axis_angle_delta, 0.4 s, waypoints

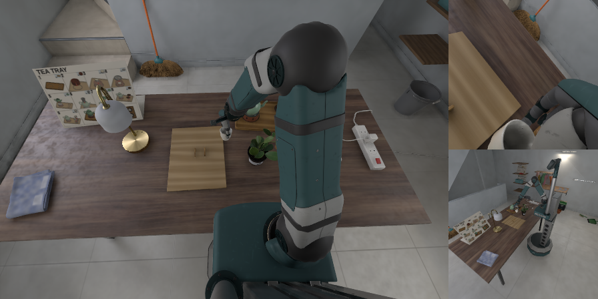R 497 169 165, -21 -3 -98, 94 26 -21, 30, tips 15 15 124, 15 76 125, 6 45 63. Base. Head 0 60. Camera 7 173 848, 50 0 -87, 0 -100 0

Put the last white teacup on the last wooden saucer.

position: 8.0 -9.3 0.9; rotation: -0.01 0.04 -1.00 12.5; gripper: 1.5; thumb: 0.0 1.2 -0.2; index: 0.1 -1.0 -0.1; middle: 0.0 0.0 0.0
base: 0.0 0.0 0.0
